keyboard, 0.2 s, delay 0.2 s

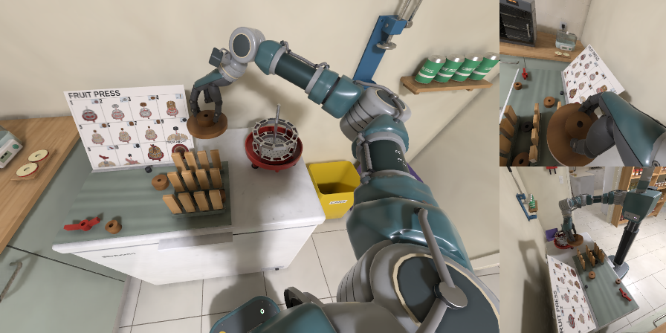R -131 343 481, -15 95 -27, -88 0 47, 49, tips 15 15 124, 24 79 126, 6 78 125, -10 42 56, -22 42 51. Base. Camera 613, 0 77 63, 100 0 0

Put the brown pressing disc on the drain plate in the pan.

> d53 r19 w18 q3 x15
